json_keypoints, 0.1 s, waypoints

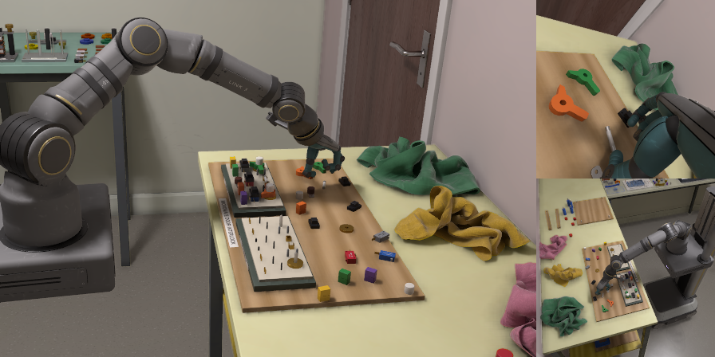R 633 175 38, 0 1 -100, 96 27 0, 23, tips 13 15 90, 13 64 91, 5 37 62. Base. Camera 169 -1134 676, 23 88 -43, 97 -23 4
{"arm": {"points": [633.2, 174.2, 157.7, 612.1, 169.2, 37.7, 653.6, 180.7, 37.6], "thumb": [13.3, 14.9, 90.4], "index": [13.3, 64.4, 91.3], "middle": [5.2, 36.7, 62.0]}, "base": [0.0, 0.0, 0.000]}

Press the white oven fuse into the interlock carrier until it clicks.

{"arm": {"points": [632.6, 173.2, 155.7, 610.3, 174.8, 35.7, 654.5, 171.2, 35.6], "thumb": [13.2, 14.1, 90.5], "index": [13.1, 65.1, 91.4], "middle": [5.2, 36.4, 61.4]}, "base": [0.2, -0.2, 0.000]}
